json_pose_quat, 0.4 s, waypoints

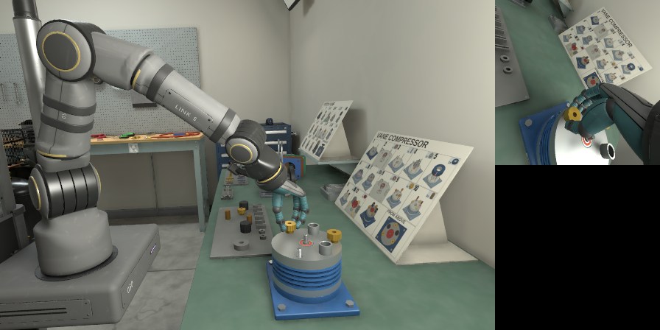R 504 17 117, -1 0 -100, 89 46 -1, 19, tips 11 23 104, 21 55 105, 6 55 105. Base. Camera 407 -560 368, 2 98 -20, 100 -3 -4
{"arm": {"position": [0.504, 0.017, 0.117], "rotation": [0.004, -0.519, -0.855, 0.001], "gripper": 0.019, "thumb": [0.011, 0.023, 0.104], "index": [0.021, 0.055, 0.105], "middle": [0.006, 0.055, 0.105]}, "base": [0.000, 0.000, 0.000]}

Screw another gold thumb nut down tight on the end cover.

{"arm": {"position": [0.503, 0.017, 0.117], "rotation": [0.000, -0.734, -0.679, 0.000], "gripper": 0.005, "thumb": [0.017, 0.055, 0.090], "index": [0.018, 0.041, 0.100], "middle": [0.004, 0.040, 0.098]}}
